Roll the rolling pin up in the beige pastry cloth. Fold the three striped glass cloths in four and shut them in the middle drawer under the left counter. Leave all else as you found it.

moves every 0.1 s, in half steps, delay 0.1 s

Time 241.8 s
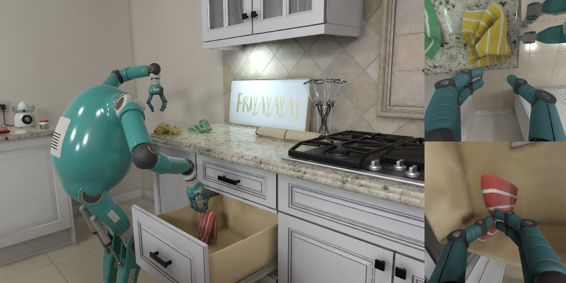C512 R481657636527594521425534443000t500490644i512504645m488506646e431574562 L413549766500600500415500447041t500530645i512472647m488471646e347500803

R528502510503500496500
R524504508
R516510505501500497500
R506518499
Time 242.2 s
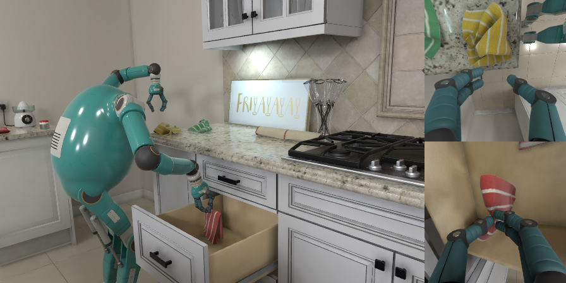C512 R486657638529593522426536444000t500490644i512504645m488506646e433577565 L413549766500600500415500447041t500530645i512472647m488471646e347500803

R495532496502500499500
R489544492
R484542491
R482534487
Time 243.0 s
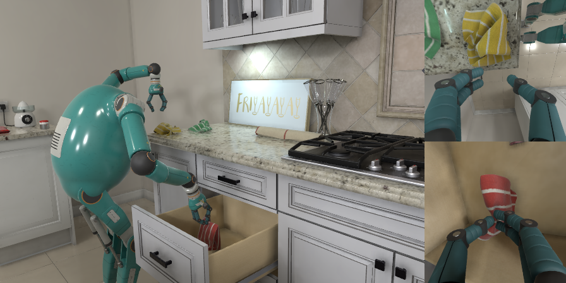C512 R482671634529593522426537444000t500490644i512504645m488506646e427582566 L413549766500600500415500447041t500530645i512472647m488471646e347500803

R473528478499500503500e480504497
R473528478499500503500e480504497
R475526482498500501500
R474528480496500502500e492498497
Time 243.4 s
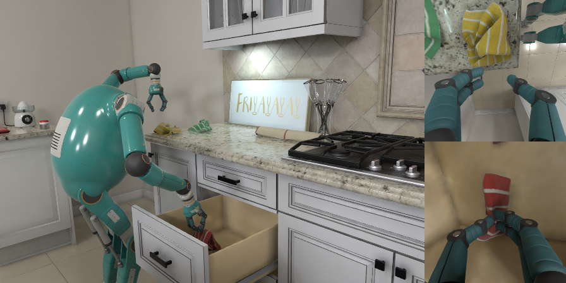C512 R476678629528594522426535443000t500490644i512504645m488506646e423582565 L413549766500600500415500447041t500530645i512472647m488471646e347500803

R474526480499500503500e503492496
R474526480499500503500e497494495
R471526479
R472524481499500503500
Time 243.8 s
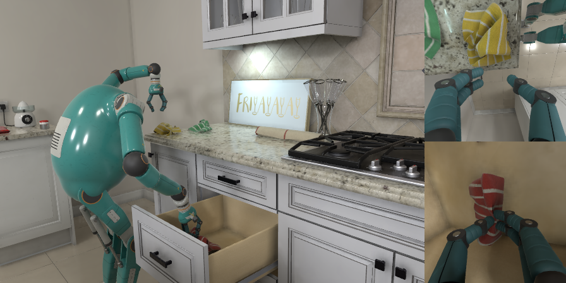C512 R470684625526594520425533443000t500490644i512504645m488506646e421582564 L413549766500600500415500447041t500530645i512472647m488471646e347500803

R471524479497500504500
R470524477497500504500
R471522479497500504500
R474522480
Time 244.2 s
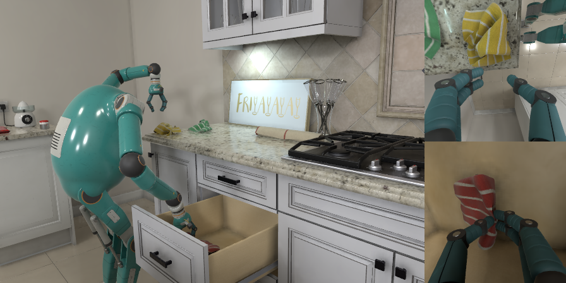C512 R464689620524595519424531442000t500490644i512504645m488506646e418582564 L413549766500600500415500447041t500530645i512472647m488471646e347500803

R475520482498500501500
R477518483499500503500
R481516485499500503500
R485512490498500501500e485504501
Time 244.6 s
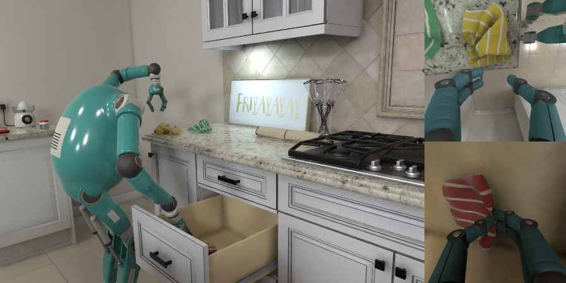C512 R458694616522596517424528442000t500490644i512504645m488506646e415583563 L413549766500600500415500447041t500530645i512472647m488471646e347500803

R488508490498500501500e485504501
R494506494
R496504497
hold
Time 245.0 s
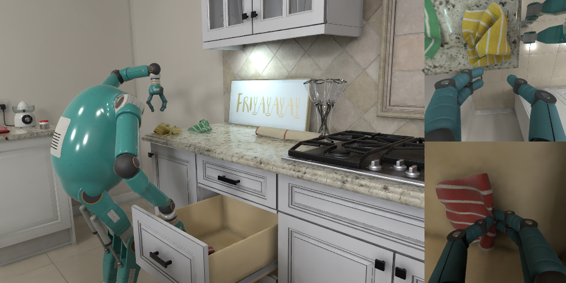C512 R456696614522596517423527442000t500490644i512504645m488506646e413583564 L413549766500600500415500447041t500530645i512472647m488471646e347500803

hold
hold
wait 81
R499492498499500503500
R498482496497500504500
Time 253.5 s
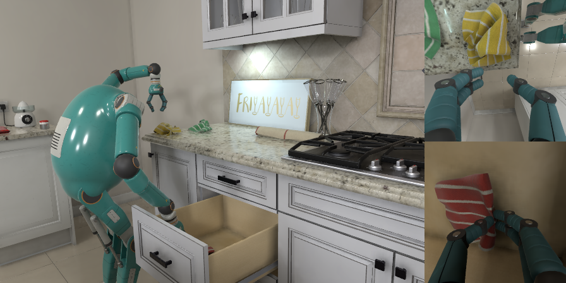C512 R456696614522596517423528442000t500490644i512504645m488506646e413583564 L413549766500600500415500447041t500530645i512472647m488471646e347500803

R495470496494500506500
R494460492493500508500
R493454490492500511500
R491452491492500511500
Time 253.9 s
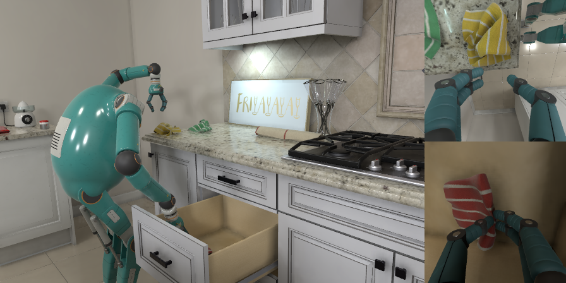C512 R455691613518597514423523441000t500490644i512504645m488506646e416579561 L413549766500600500415500447041t500530645i512472647m488471646e347500803

R488452490494500510500e516462483
R487452489495500507500e511462483
R487452489495500507500e511460483
R487452489495500507500
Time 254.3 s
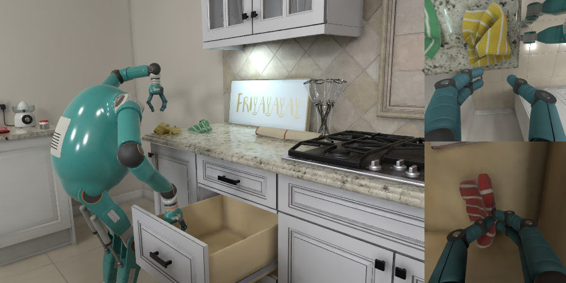C512 R452679610511599508421513440000t500490644i512504646m488506646e420570557 L413549766500600500415500447041t500530645i512472647m488471646e347500803

R485452490495500507500
R483454489495500507500
R485458488495500507500
R485462488493500508500
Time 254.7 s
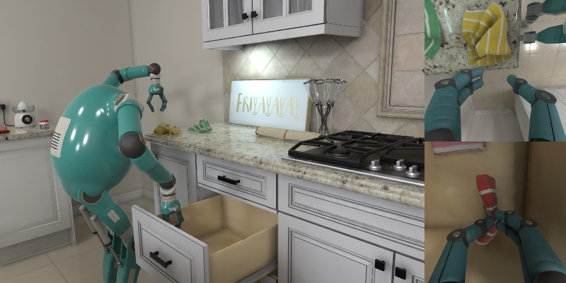C512 R448669608505600504421506440000t500490644i512504646m488506646e423560553 L413549766500600500415500447041t500530645i512472647m488471646e347500803

R488470490495500507500
R493480495498500505500
R495490496499500503500
hold
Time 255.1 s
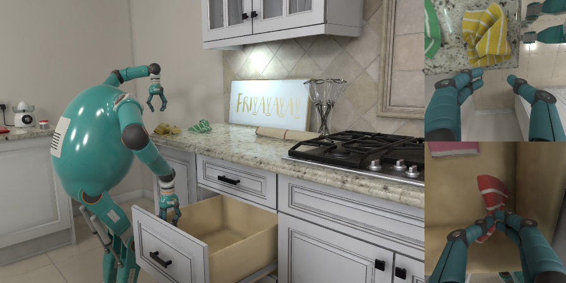C512 R445662605500600500420500440000t500490644i512504646m488506646e426553552 L413549766500600500415500447041t500530645i512472647m488471646e347500803

hold
hold
hold
hold
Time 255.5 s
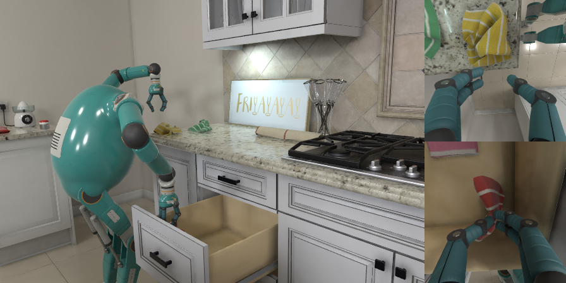C512 R445662605500600500420500440000t500490644i512504646m488506646e426553552 L413549766500600500415500447041t500530645i512472647m488471646e347500803

R503504501e496508502
R505506504e495514503
R506512506498500501500
R508516507
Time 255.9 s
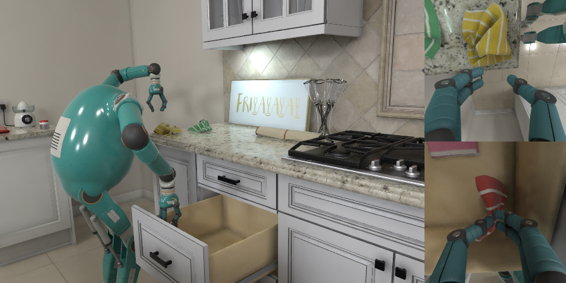C512 R446662606500600500420500439000t500490644i512504646m488506646e426554552 L413549766500600500415500447041t500530645i512472647m488471646e347500803

R512520510499500503500
R515524510
R516528514
R520530517498500501500
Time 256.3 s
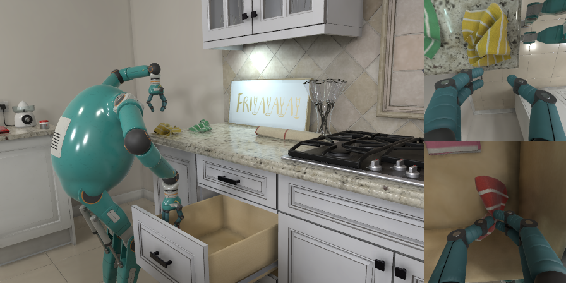C512 R448667607499600499420498440000t500490644i512504646m488506646e428559555 L413549766500600500415500447041t500530645i512472647m488471646e347500803

R521528518
R523528517
R523528517499500503500e508536519
R524528519
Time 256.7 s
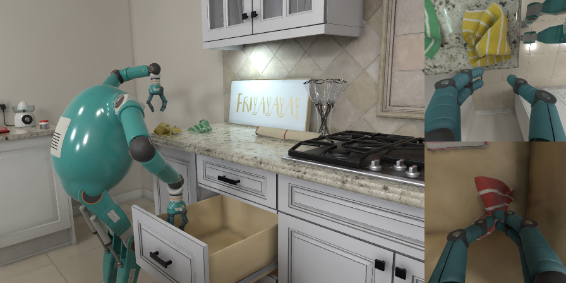C512 R453673611498600498420498440000t500490644i512504646m488506646e430567558 L413549766500600500415500447041t500530645i512472647m488471646e347500803

R524528519
R524526519
R524526519
R523526517498500501500
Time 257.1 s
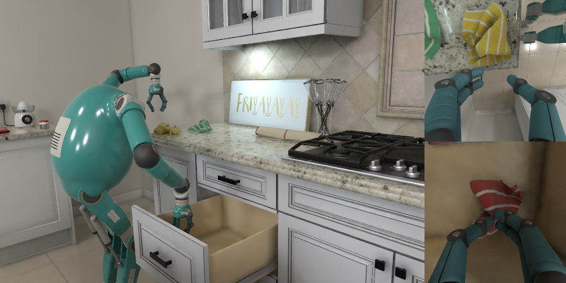C512 R458679615497600498420497440000t500490644i512504646m488506646e433575563 L413549766500600500415500447041t500530645i512472647m488471646e347500803

R524526519
R524524519
R525524521501500502500
R525526521499500503500
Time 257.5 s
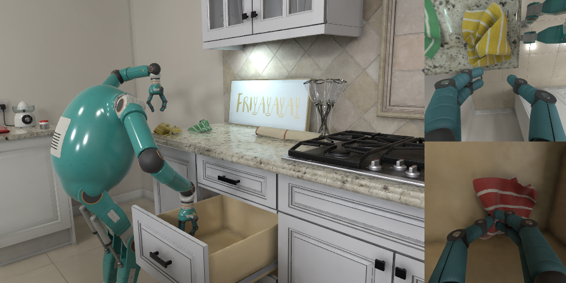C512 R464685619497600497420496440000t500490644i512504646m488506646e436581569 L413549766500600500415500447041t500530645i512472647m488471646e347500803

R526526520
R524524519e509526529
R524524519498500501500e507526530
R525522521e512524532
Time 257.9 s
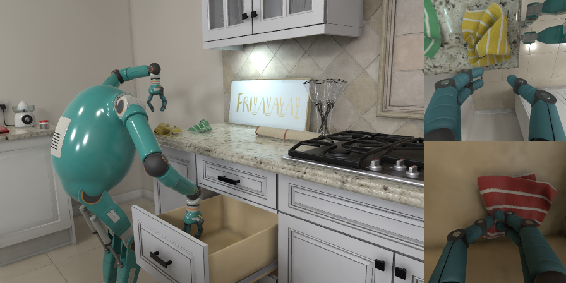C512 R469690624496600497420495440000t500490644i512504646m488506646e439586575 L413549766500600500415500447041t500530645i512472647m488471646e347500803

R525522521499500503500e515522533
R526522520
R525520518
R521518518
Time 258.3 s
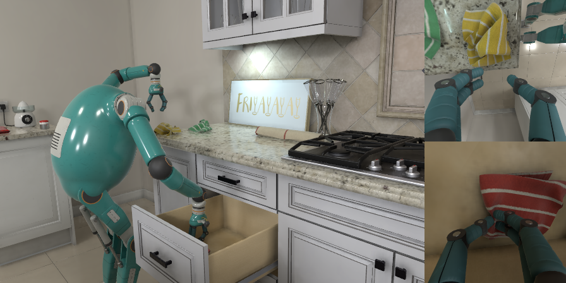C512 R475695628494600496420493440000t500490644i512504646m488506646e442591582 L413549766500600500415500447041t500530645i512472647m488471646e347500803

R519514515
R515510512
R511506508
R508504507
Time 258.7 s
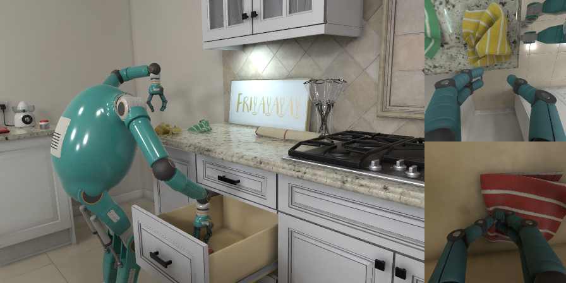C512 R479698631494600496420493440000t500490644i512504646m488506646e444594588 L413549766500600500415500447041t500530645i512472647m488471646e347500803

hold
hold
hold
R500504500t500521489i500486492m500483491
R500506500t500506495i500499497m500497496
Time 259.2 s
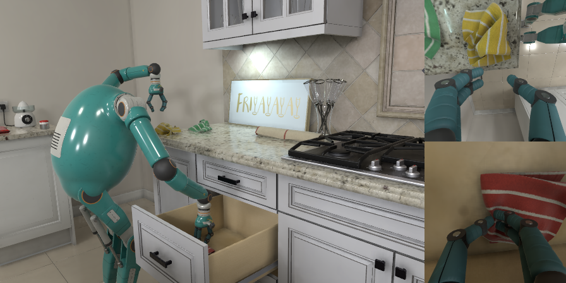C512 R480698632494600496420493440000t500490644i512504646m488506646e445595589 L413549766500600500415500447041t500530645i512472647m488471646e347500803

Rt500489501i500516501m500513500
Rt500483501i500521501m500519500
Rt500481502i500522501m500521501
Rt500489502i500512501m500512501
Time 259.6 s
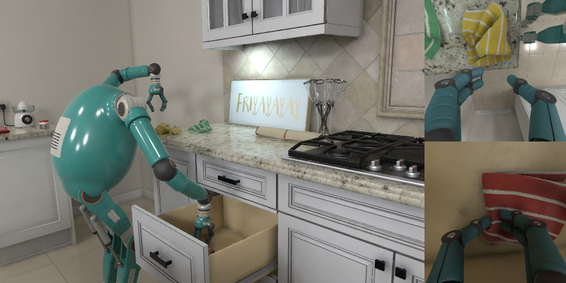C512 R480699632494600496420493440023t500479645i512519646m488519646e445595589 L413549766500600500415500447041t500530645i512472647m488471646e347500803

Rt500497501i500504501m500504501
hold
Ri500499500
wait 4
R502488499m500500499
R501472497501498497500
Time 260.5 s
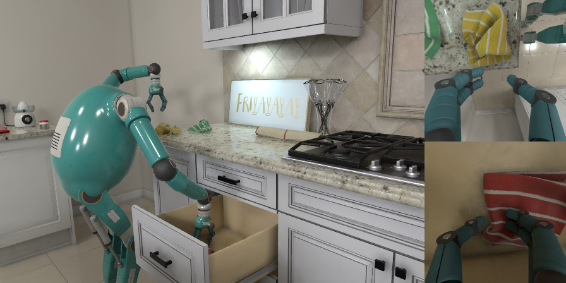C512 R480699632494600496420493440036t500473646i512526647m488526647e445595589 L413549766500600500415500447041t500530645i512472647m488471646e347500803

R498462496503500496500
R493460495504500495500m500501500
R490460489506500490500
R485464485510500488500
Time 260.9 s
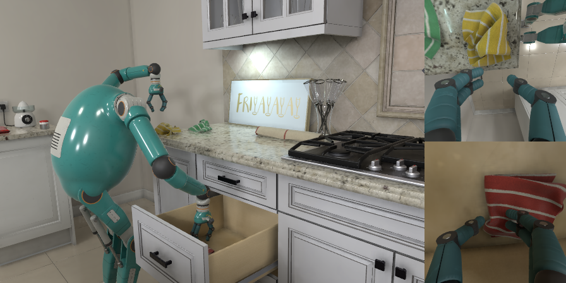C512 R480692632497600498421496439036t500473646i512526647m488526646e445591583 L413549766500600500415500447041t500530645i512472647m488471646e347500803

R481470485511500490500
R481478485507500492500
R489488492
R496496497
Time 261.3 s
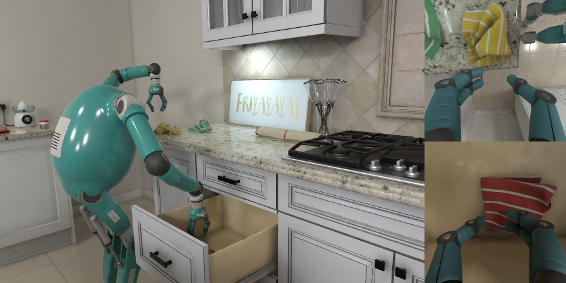C512 R476686629504600503421505439036t500473646i512526647m488526646e440585574 L413549766500600500415500447041t500530645i512472647m488471646e347500803

hold
hold
R494500501499506498500e486508499
R486500503501512497500
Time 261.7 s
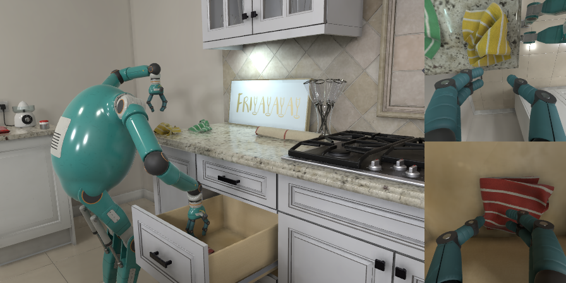C512 R475685628505600504421507439036t500473646i512526647m488526646e439584573 L413549766500600500415500447041t500530645i512472647m488471646e347500803

R478504505503520496500
R474508507502526495500
R470512507502530495500
R472514508503532494500
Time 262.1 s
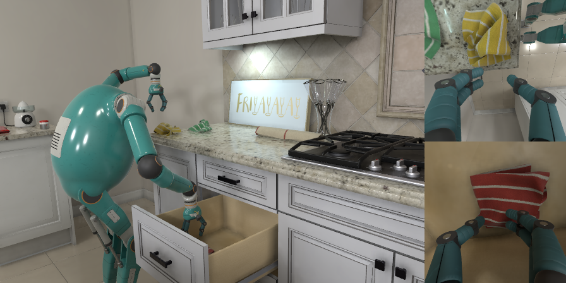C512 R470686630509600504412510454036t500473646i512526647m488526646e433587573 L413549766500600500415500447041t500530645i512472647m488471646e347500803

R475518504502532495500
R478520505502530495500
R481520503502530495500
R483522502502528495500
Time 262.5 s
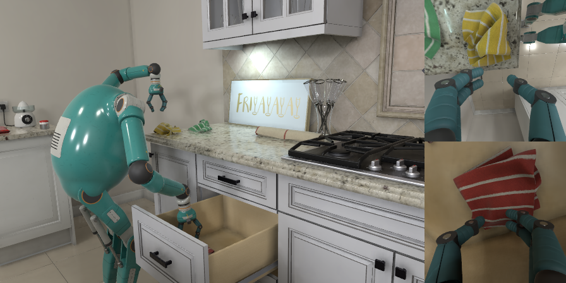C512 R465690631514599503404514476036t500473646i512526647m488526646e423593574 L413549766500600500415500447041t500530645i512472647m488471646e347500803

R488528502500520496500e462524518
R490530503
R494524501
R496518500500500500500
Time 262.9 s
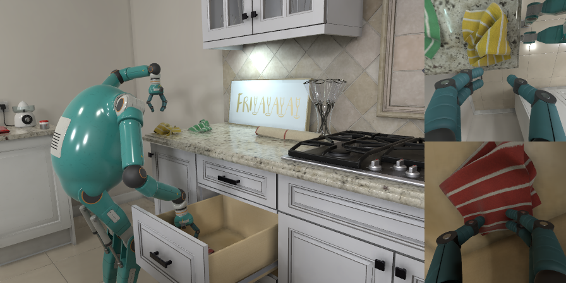C512 R463696632517599502402517487036t500473646i512526647m488526646e416598578 L413549766500600500415500447041t500530645i512472647m488471646e347500803

R498510501
hold
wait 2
R499504498
Rm500500501
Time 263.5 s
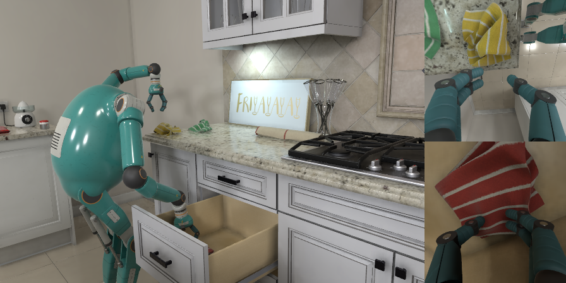C512 R462698632517599502402517487036t500473646i512526647m488526646e416599579 L413549766500600500415500447041t500530645i512472647m488471646e347500803

R500504500
hold
hold
hold
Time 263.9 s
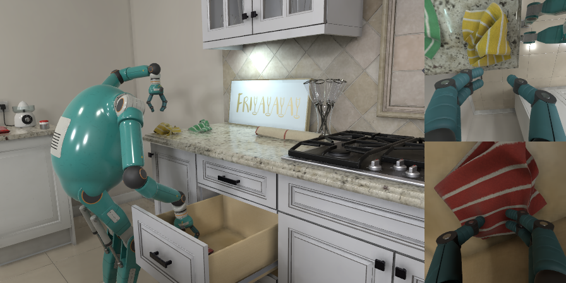C512 R462698632517599502402517487036t500473646i512526646m488526647e416599579 L413549766500600500415500447041t500530645i512472647m488471646e347500803

R500504500
R500506500
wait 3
Rm500500499
hold
R500504500
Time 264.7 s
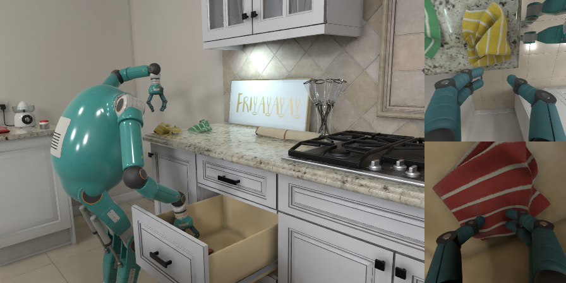C512 R462699632517599502402517487036t500473646i512526646m488526647e416599579 L413549766500600500415500447041t500530645i512472647m488471646e347500803

R500506500i500501501
hold
Rm500501501
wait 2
Ri500502501
hold
R500502496
R498502492i500502500m500502501
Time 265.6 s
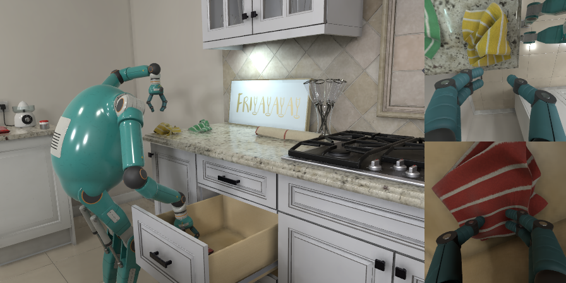C512 R462699631516599502402517487035t500473646i512525647m488525646e416599580 L413549766500600500415500447041t500530645i512472647m488471646e347500803

R498504488
R499504485i500503500
R498502483
R498502483
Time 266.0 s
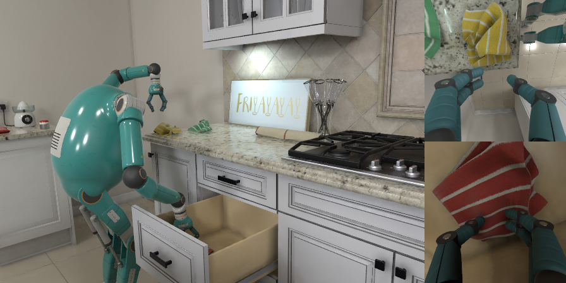C512 R462699630517599502402517487035t500473646i512525646m488525647e416598578 L413549766500600500415500447041t500530645i512472647m488471646e347500803

R497504486
R499504489
hold
hold
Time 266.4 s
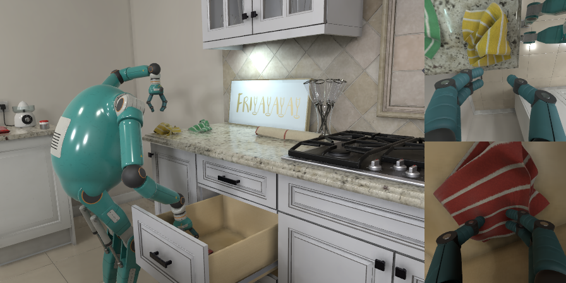C512 R462699628516599502402517487036t500473646i512526646m488526647e416597577 L413549766500600500415500447041t500530645i512472647m488471646e347500803

Ri500502501m500502500
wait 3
Rm500502501
R500500496
R500498496
R499498494
R499498489
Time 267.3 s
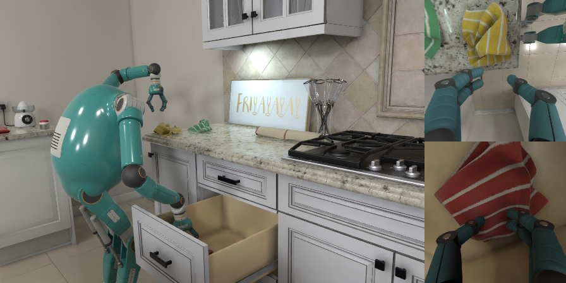C512 R462699627516599502402517487037t500473646i512527647m488527647e416597577 L413549766500600500415500447041t500530645i512472647m488471646e347500803

R500498487i500501500
R499498485
R496500484i500499500m500499500
R497500486
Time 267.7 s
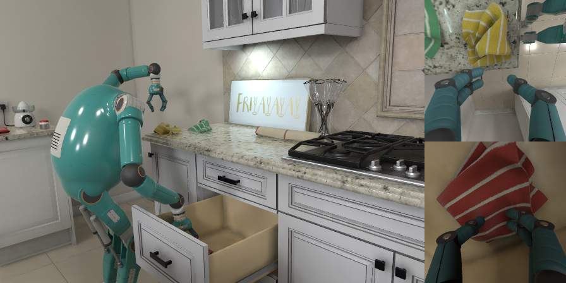C512 R462699625517599502402517487037t500473646i512527647m488528647e415595575 L413549766500600500415500447041t500530645i512472647m488471646e347500803

R498500488
R499500489
R499500494
hold
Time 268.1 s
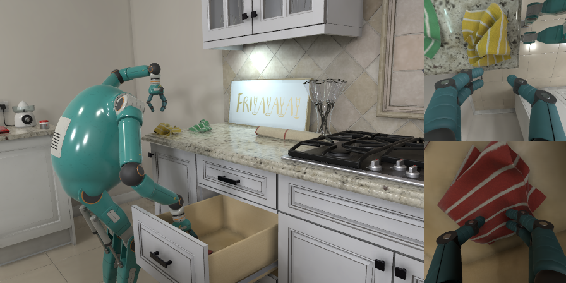C512 R461699622517599502402517487036t500473646i512526647m488527647e415594573 L413549766500600500415500447041t500530645i512472647m488471646e347500803

R499500498
hold
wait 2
R502488499e491498496
R502476499e494490489
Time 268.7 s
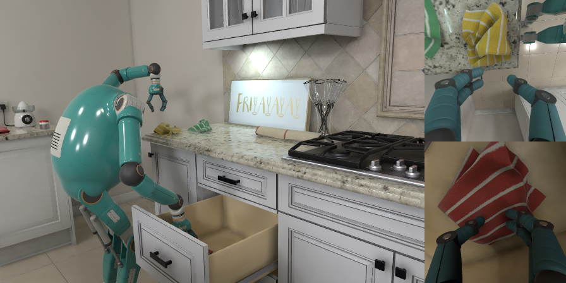C512 R461698621517599502402517487036t500473646i512526647m488527647e415594573 L413549766500600500415500447041t500530645i512472647m488471646e347500803

R503466496501496502500e506480481
R508460494502492504500
R511460490504486507500
R517460489506478511500
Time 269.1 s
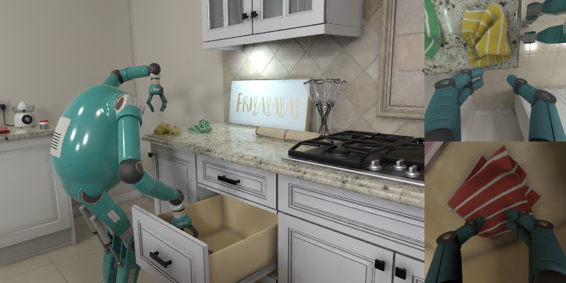C512 R461693621516599503402516485036t500473646i512526647m488527647e416590569 L413549766500600500415500447041t500530645i512472647m488471646e347500803

R520464483507474512500
R525466478505476513500
R525472480504480512500
R519482485505486509500
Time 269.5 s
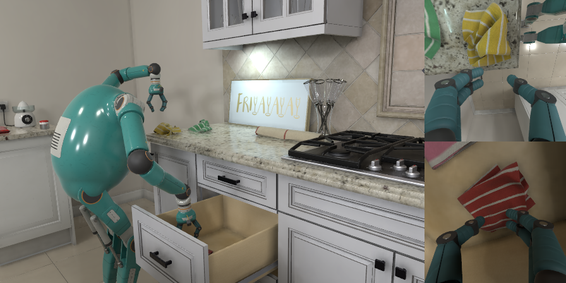C512 R465683616506599508405508469036t500473646i512526647m488527647e428578563 L413549766500600500415500447041t500530645i512472647m488471646e347500803

R511490490503492505500
hold
R500500500
hold
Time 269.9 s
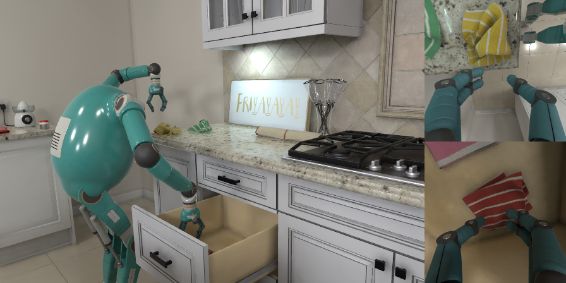C512 R468680614501599510408505462036t500473646i512526647m488527647e433573562 L413549766500600500415500447041t500530645i512472647m488471646e347500803

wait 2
R505502509501498497500
R509506518501498493500
R514510527502496490500e489528513
R518514534500494487500
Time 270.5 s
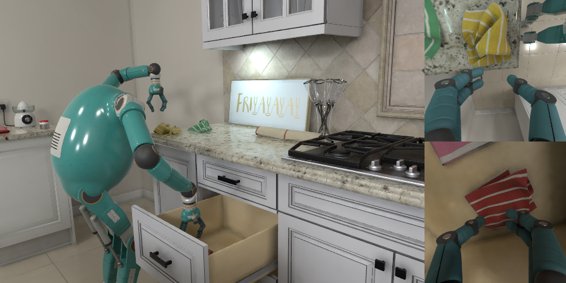C512 R469681617504599511408508461036t500473646i512526647m488527647e433575563 L413549766500600500415500447041t500530645i512472647m488471646e347500803

R519520535501494484500
R517524532501494484500
R515526528501492484500
R513528525501492486500
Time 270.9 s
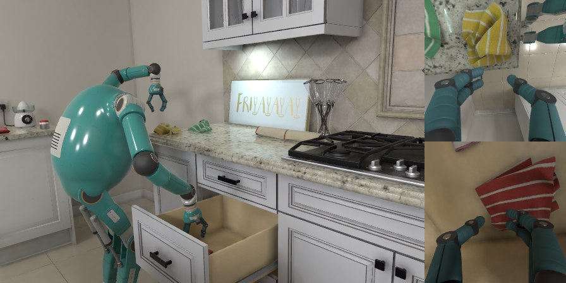C512 R474686624515598512412519456036t500473646i512526647m488527647e430582567 L413549766500600500415500447041t500530645i512472647m488471646e347500803

R510530519501494486500
R506530515501496488500
R502534512
R503536510
